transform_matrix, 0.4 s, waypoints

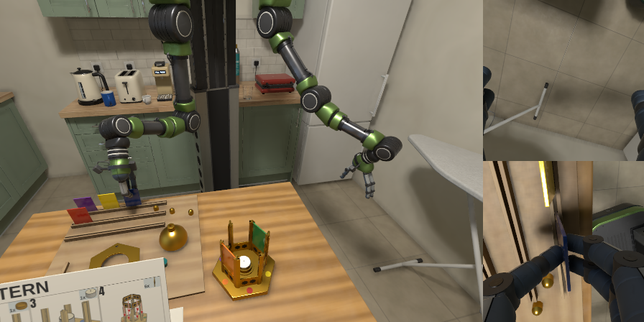R 321 -498 939, -6 1 -100, -97 25 6, 0, tips 0 -7 145, 12 8 146, -12 7 146. L 568 399 839, 0 0 -100, -100 0 0, 126, tips 0 75 145, 12 -74 147, -12 -74 147. Base. Camera 1056 -428 1484, -75 38 -54, 45 89 1
right matrix: -0.246 -0.968 -0.057 0.321 -0.969 0.246 0.015 -0.498 0.000 0.059 -0.998 0.939; gripper: 0.000; thumb: 0.000 -0.007 0.145; index: 0.012 0.008 0.146; middle: -0.012 0.007 0.146
left matrix: -0.001 -1.000 -0.001 0.568 -1.000 0.001 0.001 0.399 -0.001 0.001 -1.000 0.839; gripper: 0.126; thumb: 0.000 0.075 0.145; index: 0.012 -0.074 0.147; middle: -0.012 -0.074 0.147
base: 0.000 0.000 0.000

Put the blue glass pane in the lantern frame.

right matrix: -0.003 -1.000 -0.008 0.338 -0.998 0.003 -0.058 -0.493 0.058 0.008 -0.998 0.975; thumb: 0.000 0.008 0.137; index: 0.012 -0.003 0.141; middle: -0.012 -0.005 0.141
left matrix: -0.001 -1.000 0.000 0.568 -1.000 0.001 0.001 0.400 -0.001 0.000 -1.000 0.839
